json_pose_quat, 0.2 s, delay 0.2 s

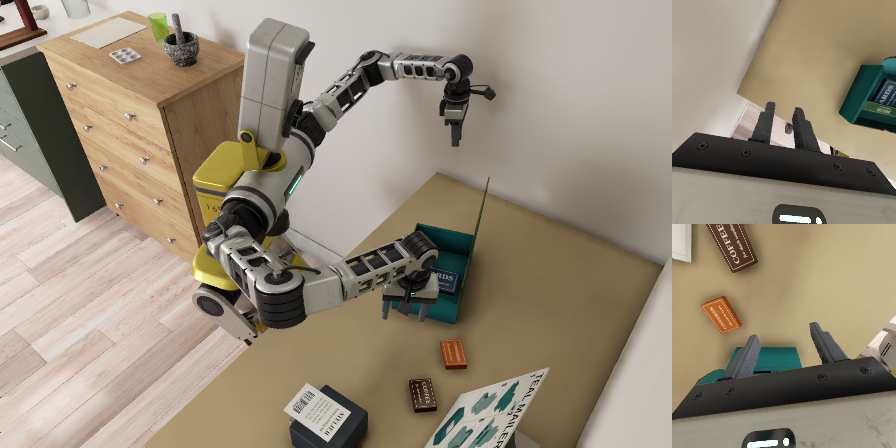R 436 -189 131, -9 2 -100, -96 -28 8, 70. L 442 384 225, 11 -1 -99, 0 -100 1, 26. Base. Camera 564 -925 1082, -26 69 -68, 94 33 -3
{"right": {"position": [0.436, -0.189, 0.131], "rotation": [0.019, 0.798, -0.601, -0.041], "gripper": 0.070}, "left": {"position": [0.442, 0.384, 0.225], "rotation": [0.003, 0.999, -0.001, 0.055], "gripper": 0.026}, "base": [0.000, 0.000, 0.000]}

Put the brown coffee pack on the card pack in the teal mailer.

{"right": {"position": [0.492, -0.275, 0.123], "rotation": [0.042, 0.828, -0.557, 0.043]}}
